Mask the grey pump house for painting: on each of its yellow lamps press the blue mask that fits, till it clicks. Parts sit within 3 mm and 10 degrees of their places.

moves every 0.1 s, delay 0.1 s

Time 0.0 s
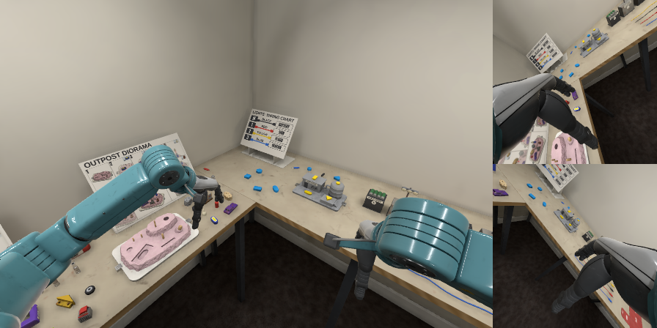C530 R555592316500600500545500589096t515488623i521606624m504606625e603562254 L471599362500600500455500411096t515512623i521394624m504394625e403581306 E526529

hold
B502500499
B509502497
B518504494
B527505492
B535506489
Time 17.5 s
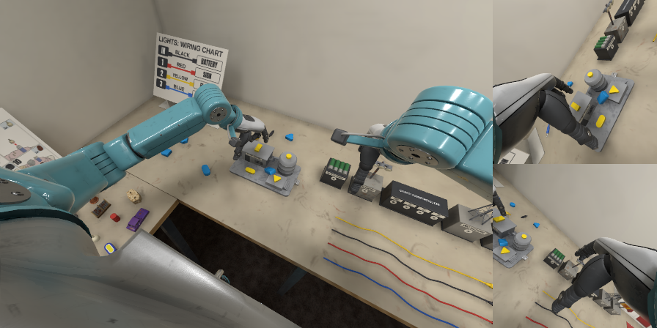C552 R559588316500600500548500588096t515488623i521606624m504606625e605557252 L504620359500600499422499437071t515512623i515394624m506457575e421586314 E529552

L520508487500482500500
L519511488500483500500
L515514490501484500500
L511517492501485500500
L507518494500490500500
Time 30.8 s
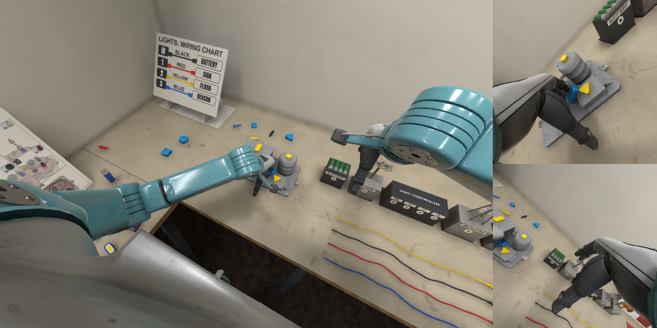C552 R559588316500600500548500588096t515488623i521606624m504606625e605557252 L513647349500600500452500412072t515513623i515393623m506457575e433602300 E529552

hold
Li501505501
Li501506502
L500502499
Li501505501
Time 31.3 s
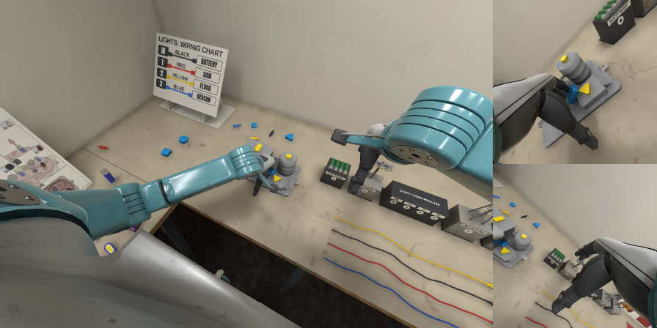C552 R559588316500600500548500588096t515488623i521606624m504606625e605557252 L513647349500600500452500412072t515512623i515394623m506457575e433602300 E529552

L499503499i501506502
L498503499i501507502
L498503500i501508502
L498502500i501509503
L498503499i501510503
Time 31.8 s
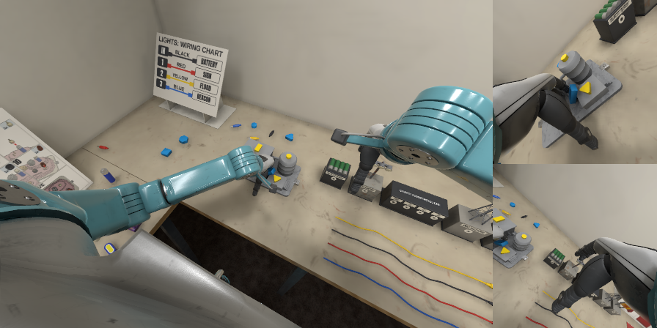C552 R559588316500600500548500588096t515488623i521606624m504606625e605557252 L513647349500600500452500412070t515512623i515397624m506457575e433602300 E529552

L498503499i501510503
L497504498i501511502
Li501511502
L497504498
Li500510502
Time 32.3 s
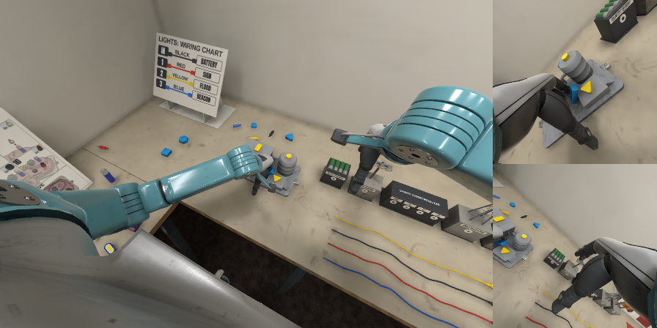C552 R559588316500600500548500588096t515488623i521606624m504606625e605557252 L513648350501600500452501412069t515512623i516400625m506457575e433602300 E529552

L498504498
hold
L499503499i500510502
L499503500
hold
L499503499
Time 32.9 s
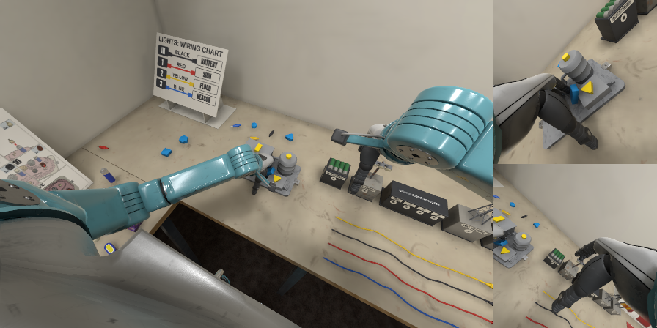C552 R559588316500600500548500588096t515488623i521606624m504606625e605557252 L513648351501600500452501412067t515512623i516403625m506457575e433602300 E529552

L499503499
Li499507502
hold
hold
L499503498i500507501
hold
Li500506501
Li500505501
hold
hold
Li501505501
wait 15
Li500505501
hold
hold
Li500490497
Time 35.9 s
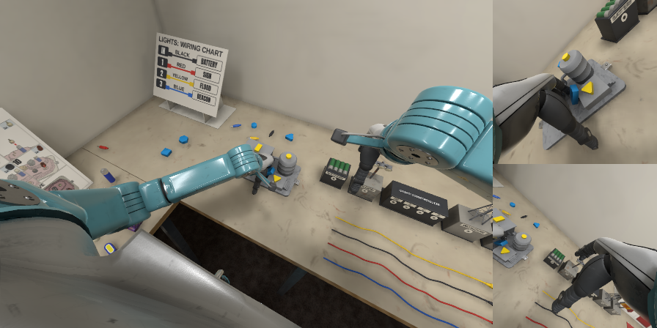C552 R559588316500600500548500588096t515488623i521606624m504606625e605557252 L513648351501600500452500412067t515512623i516403626m506457575e433601300 E529552

Li500489497
Li500489496
Li500496499
Li500501500
Li500503501
Li500503501
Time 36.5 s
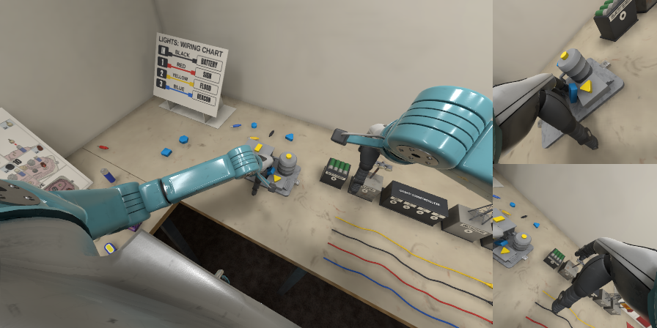C552 R559588316500600500548500588096t515488623i521606624m504606625e605557252 L513648350500600500452500412072t515512623i515393623m506457575e433602300 E529552

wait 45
Lt500498501i500502501
L501498501
L501496502
L502495502i500502501
L502495502t500495502i500506502m500500499
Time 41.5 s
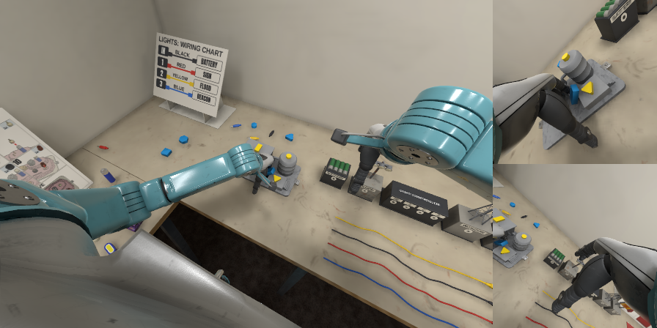C552 R559588316500600500548500588096t515488623i521606624m504606625e605557252 L513647351500600499452500412069t515510624i515396624m506457575e433601301 E529552

L503495502t500496501i500503501
L503494502500500499500t500495501i500502500
L503494502t500491502i500506502m500500498
L502495502t500498500i500501500m500499500
L502496502t500493502i500508502m500500499
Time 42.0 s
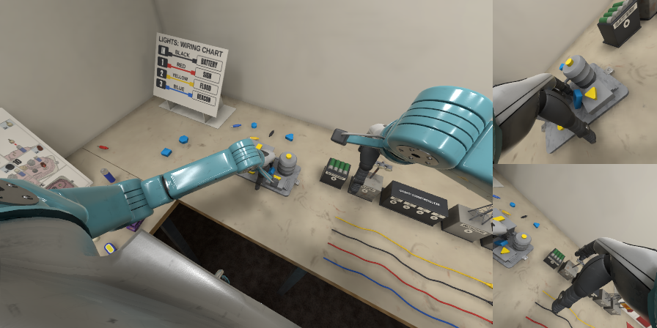C552 R559588316500600500548500588096t515488623i521606624m504606625e605557252 L514644352501600500452500412057t515502626i516403626m506457573e434601302 E529552

L502496502500500499500t500504498i500499499m500500501
L502496502t500501499i500501499m500500501
L502497502499500499500
L503497502499500499500t500498499i500502499
L503498502i500503500
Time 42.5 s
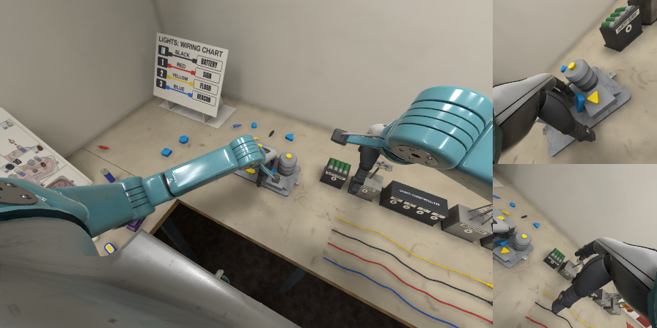C552 R559588316500600500548500588096t515488623i521606624m504606625e605557252 L516643353502600499452500412056t515503625i516405626m506456574e435600303 E529552

L502498502500500499500t500497500i500504500
L502498502500500498500t500497500i500502500
L502498502500500498500t500493501i500508501m500500499
L501499501499500498500t500498500i500502500m499500500
L501500501499500498500t500497500i500504500m500500501
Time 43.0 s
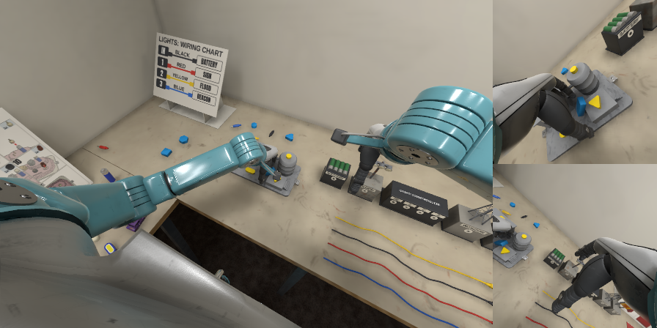C552 R559588316500600500548500588096t515488623i521606624m504606625e605557252 L517642354505600498452501412047t515496625i516412626m506456574e436600303 E529552

L501500502500500498500m500500501
L502500502500500498500t500497500i500503500
L502500501499500498500t500497500
L502500501499500498500i500504500
L501500501499500497500t499497500i499503500
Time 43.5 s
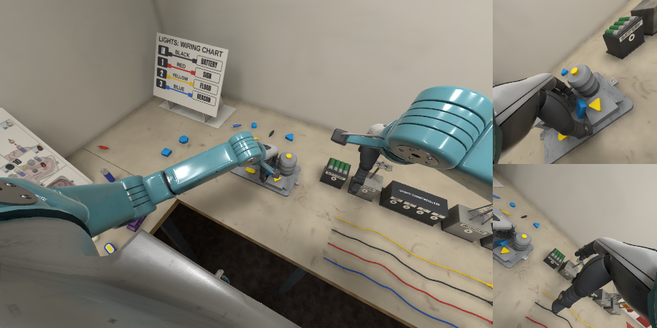C552 R559588316500600500548500588096t515488623i521606624m504606625e605557252 L518641354509600497452502412042t515493625i516415626m506456575e436600303 E529552

L501500501499500497500i499504500
L501500502500500497500t500497500
L502500502500500497500i500504500
L501501501499500497500t500497500
L501501501499501497500t500497500i500504500
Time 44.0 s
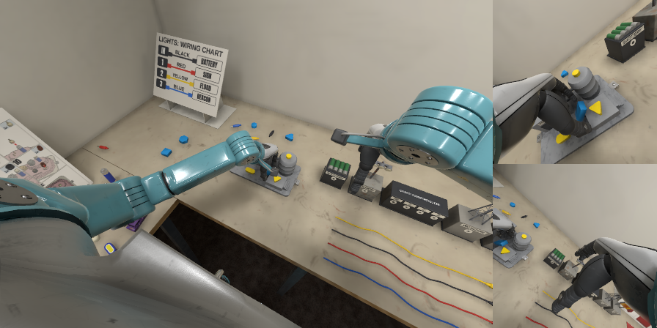C552 R559588316500600500548500588096t515488623i521606624m504606625e605557252 L519641355514599496452503412036t515490625i515421626m506456575e435600303 E529552

L501501501499501496500t500497500
L501501501499500496500t500496500i500504500
L500502501499500496500t500496500
L500502502499500496500t500496500i500504500
L500501502499500496500t500495500
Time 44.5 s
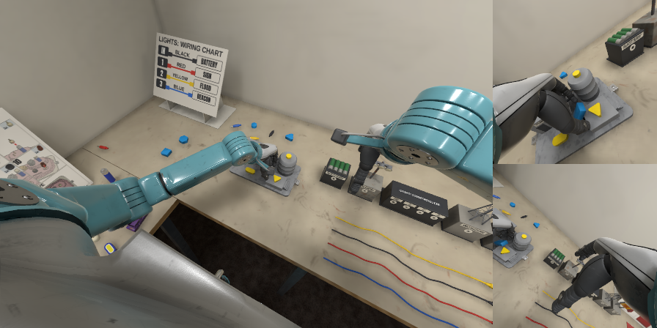C552 R559588316500600500548500588096t515488623i521606624m504606625e605557252 L519642356520598494451505413028t515485625i515425626m506456575e434600302 E529552

L501501501499500496500t500495500i500504500
L501501501499500496500t500495500
L501502501499500496500t500495500
Lt500495499i500506499m500500499
Lt500498500i500501500
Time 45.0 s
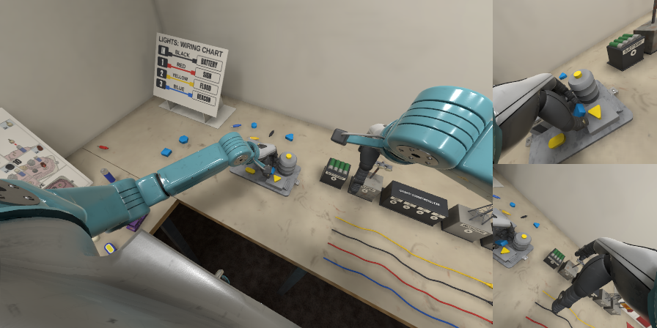C552 R559588316500600500548500588096t515488623i521606624m504606625e605557252 L520643356527596492452507413019t515478625i515430626m506456575e432601301 E529552

Lt500499500
Li500498500
Lt500499500i500502500m500500501
Lt500494500i500506500
hold
Lt500494500i500506500
Lt500499500
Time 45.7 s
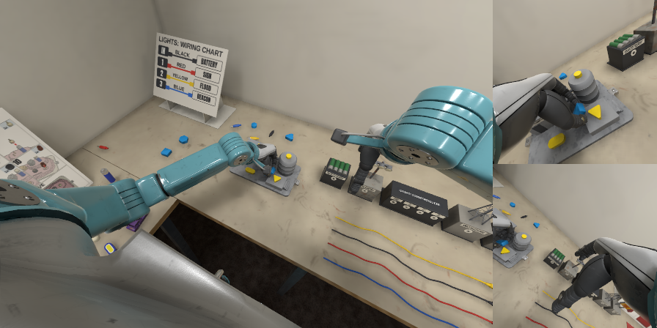C552 R559588316500600500548500588096t515488623i521606624m504606625e605557252 L520643356527596492452507413011t515472625i515435626m506457574e432601301 E529552

Lt500496498i500506498m500500499
Lt500492497i501509497m500500497
Lt501490497i502509497
Lt501489498i501508498m500500497
Lt501490498m500500497
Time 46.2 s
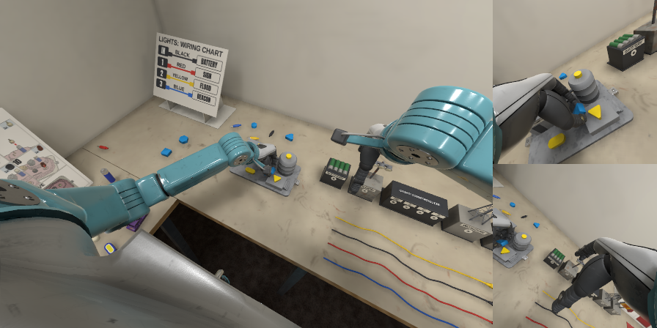C552 R559588316500600500548500588096t515488623i521606624m504606625e605557252 L520643356527596492452507413009t515472624i515438625m506456572e432601301 E529552

Lm500500497
Lm500500497
hold
Lm500500497
hold
L500499500m500500497
L499497500
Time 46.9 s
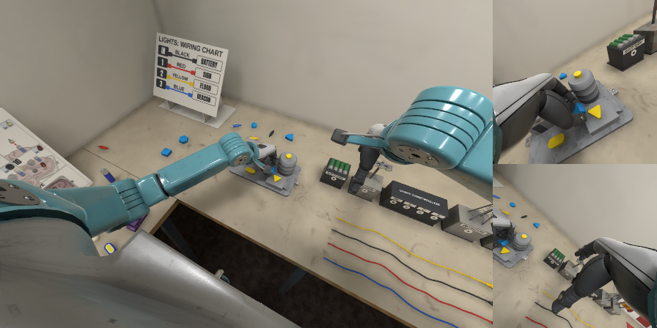C552 R559588316500600500548500588096t515488623i521606624m504606625e605557252 L520643356527596492452507413009t515471624i515437626m506456567e432601301 E529552

L499494500m500500497
L499493499
L497491496
L495491493
L493493491
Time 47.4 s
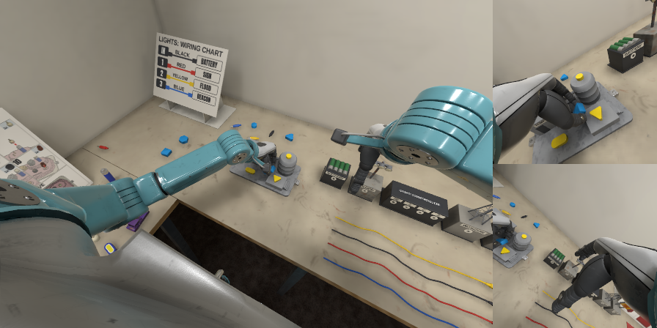C552 R559588316500600500548500588096t515488623i521606624m504606625e605557252 L519640356527596492452507413009t515471624i515437626m507456563e431600301 E529552

L492497490
L491498490
L490498491
L489499492
L488499493
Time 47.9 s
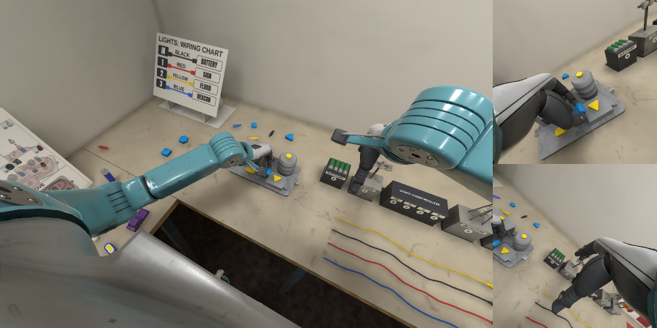C552 R559588316500600500548500588096t515488623i521606624m504606625e605557252 L515637351527596492452507413009t515471624i515437626m507456563e425600299 E529552

L488499493
L488499492
L489500492
L489501492
L491500494
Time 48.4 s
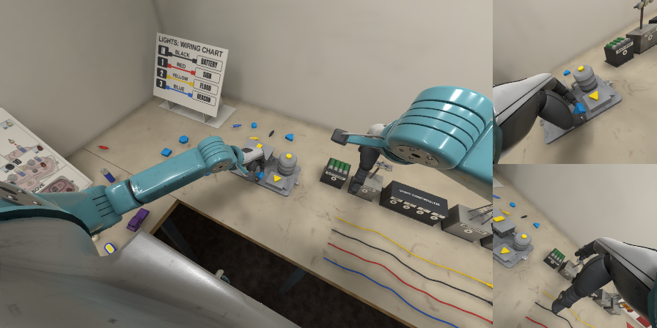C552 R559588316500600500548500588096t515488623i521606624m504606625e605557252 L509637347527596492452507413009t515471624i515437626m507456563e419599296 E529552

L493500495
L495500497e493496500
L497500498
L499500499
hold
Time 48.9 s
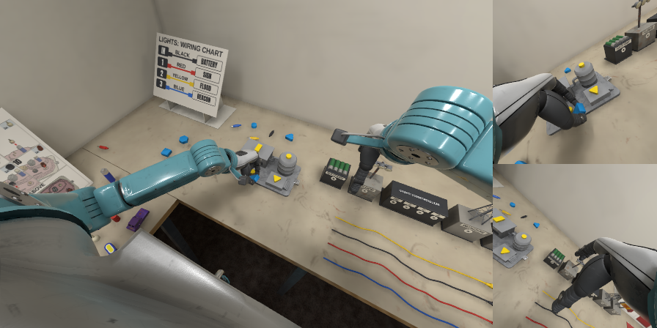C552 R559588316500600500548500588096t515488623i521606624m504606625e605558252 L505637345527596492452507413009t515471624i515437626m507456563e415598295 E529552

hold
hold
L500500500501502500500
L499500500502504500500
L498500499504507501500
L497500499506511501500
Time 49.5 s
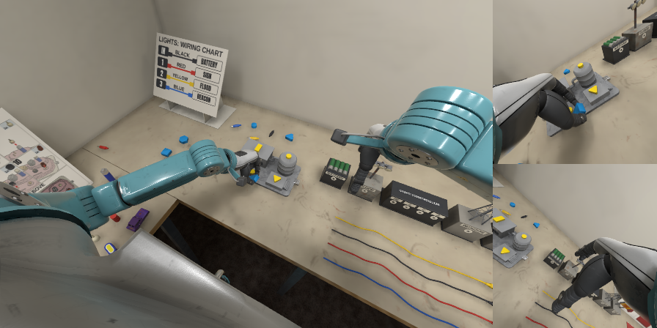C552 R559588316500600500548500588096t515488623i521606624m504606625e605558252 L505637344527596493449508415009t515471624i515437626m507456563e414598295 E529552

L496500499507513501500
L494500499508515502500
L493500498508515502500
L492500497508515502500
L491500497508515501500
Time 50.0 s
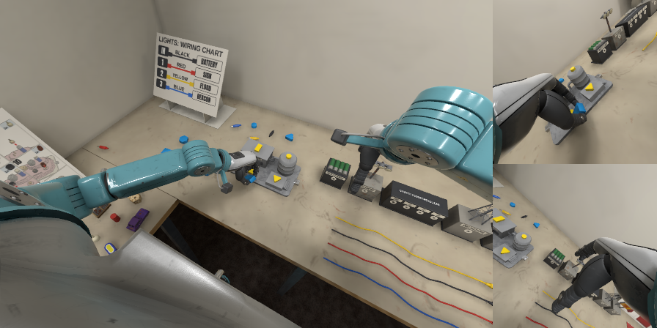C552 R559588316500600500548500588096t515488623i521606624m504606625e605558252 L502637344523597500429517432009t515471624i515437626m507456563e408592298 E529552

L490500498509516501500
L490500498509516502500
L490500497508515502500
L490501497508515502500
L490501498508515502500
